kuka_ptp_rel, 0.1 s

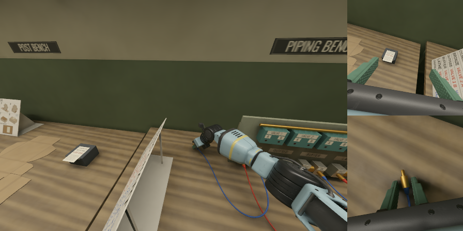R joints 88 17 -71 48 68 -55 -1, 718 -145 867, 42 26 -87, 50 -87 -1, 27. L joints 81 129 -45 124 120 -41 -5, 360 516 1251, 83 -9 -55, -11 -99 0, 110. Torso joints 462. Base. Camera 169 0 1405, 87 0 -49, 0 -100 0

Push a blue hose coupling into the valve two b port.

R: GRIP(2.5)
